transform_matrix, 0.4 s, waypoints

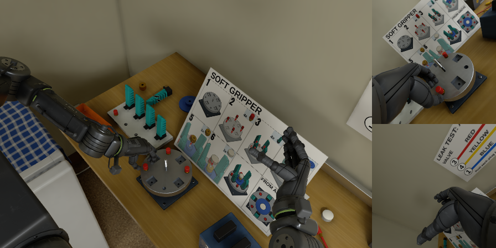R 515 -230 443, 17 97 17, 98 -15 -15, 81, tips 13 -10 103, 18 89 104, 3 90 105, -11 90 102, -24 88 86. L 427 91 96, 6 -7 -100, -97 21 -7, 27, tips 13 -19 104, 19 -59 105, 4 -58 104, -9 -35 49, -19 -34 45. Base. Camera 118 -403 998, 43 45 -78, 72 -69 0
right matrix: 0.115 0.978 0.175 0.515 -0.195 -0.150 0.969 -0.230 0.974 -0.145 0.174 0.443; gripper: 0.081; thumb: 0.013 -0.010 0.103; index: 0.018 0.089 0.104; middle: 0.003 0.090 0.105; ring: -0.011 0.090 0.102; little: -0.024 0.088 0.086
left matrix: -0.216 -0.975 0.055 0.427 -0.974 0.212 -0.074 0.091 0.061 -0.070 -0.996 0.096; gripper: 0.027; thumb: 0.013 -0.019 0.104; index: 0.019 -0.059 0.105; middle: 0.004 -0.058 0.104; ring: -0.009 -0.035 0.049; little: -0.019 -0.034 0.045
base: 0.000 0.000 0.000

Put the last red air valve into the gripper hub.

right matrix: 0.115 0.978 0.175 0.515 -0.196 -0.150 0.969 -0.230 0.974 -0.146 0.174 0.443
left matrix: -0.218 -0.974 0.059 0.472 -0.976 0.216 -0.042 0.232 0.029 -0.066 -0.997 0.121; gripper: 0.028; thumb: 0.013 -0.019 0.105; index: 0.019 -0.061 0.105; middle: 0.005 -0.060 0.105; ring: -0.009 -0.034 0.055; little: -0.018 -0.033 0.049
